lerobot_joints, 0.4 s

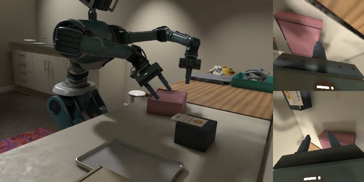R joints 93 56 -102 127 44 -67 -7, 494 -187 923, 67 7 -74, -74 3 -67, 57. L joints 101 27 -106 76 115 -68 -44, 554 88 931, 2 -31 -95, 100 6 0, 0. Torso joints 344. Base. Camera 721 -1096 1157, -35 91 -24, 93 37 5
{"right_j1.pos": 92.6, "right_j2.pos": 56.3, "right_j3.pos": -101.8, "right_j4.pos": 126.9, "right_j5.pos": 43.7, "right_j6.pos": -66.6, "right_j7.pos": -7.2, "right_grip.pos": 52, "left_j1.pos": 101.0, "left_j2.pos": 27.3, "left_j3.pos": -106.3, "left_j4.pos": 75.7, "left_j5.pos": 115.2, "left_j6.pos": -68.2, "left_j7.pos": -43.8, "left_grip.pos": 0, "t1.pos": 343.7, "forward.pos": 0.0, "left.pos": 0.0, "turn_left.pos": 0.0}

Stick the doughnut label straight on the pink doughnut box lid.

{"right_j1.pos": 82.1, "right_j2.pos": 75.4, "right_j3.pos": -102.0, "right_j4.pos": 124.5, "right_j5.pos": 10.2, "right_j6.pos": -44.2, "right_j7.pos": 1.3, "right_grip.pos": 46, "left_j1.pos": 104.3, "left_j2.pos": 32.6, "left_j3.pos": -108.3, "left_j4.pos": 86.9, "left_j5.pos": 113.9, "left_j6.pos": -65.4, "left_j7.pos": -38.6, "left_grip.pos": 4, "t1.pos": 344.9, "forward.pos": 0.0, "left.pos": -0.1, "turn_left.pos": 0.0}
